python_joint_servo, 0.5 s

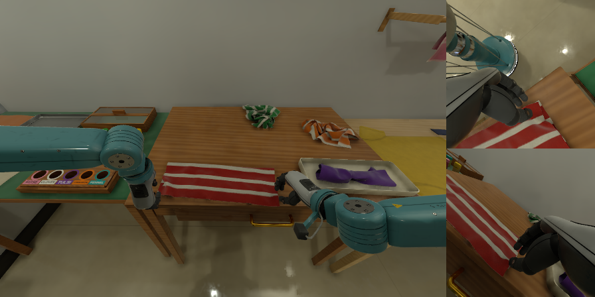R joints 98 61 -121 141 2 -63 105, 455 -174 877, 30 18 -94, 94 12 33, 16, tips 15 31 124, 21 62 125, 4 62 125. L joints 107 47 -108 121 82 -75 -100, 463 210 883, 67 5 -74, 74 7 67, 16, tips 15 -32 124, 21 -62 126, 5 -62 125. Torso joints 249. Base. Head 0 42. Camera 176 0 1309, 74 0 -67, 0 -100 0
right.servo_j([1.716, 1.062, -2.109, 2.458, 0.028, -1.101, 1.838])
right.gripper.move(0.016)
right.move_thumb(0.015, 0.031, 0.124)
right.move_index(0.021, 0.062, 0.125)
right.move_middle(0.004, 0.062, 0.125)
left.servo_j([1.865, 0.822, -1.883, 2.115, 1.435, -1.314, -1.750])
left.gripper.move(0.016)
left.move_thumb(0.015, -0.032, 0.124)
left.move_index(0.021, -0.062, 0.126)
left.move_middle(0.005, -0.062, 0.125)
torso.move(0.249)
base.move(0.000, 0.000, 0.000)
head.move(0.001, 0.734)

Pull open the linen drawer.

right.servo_j([1.789, 1.194, -2.092, 2.470, 0.246, -0.878, 1.806])
left.servo_j([1.916, 0.827, -1.803, 2.009, 1.721, -1.433, -1.689])
left.move_thumb(0.016, -0.031, 0.124)
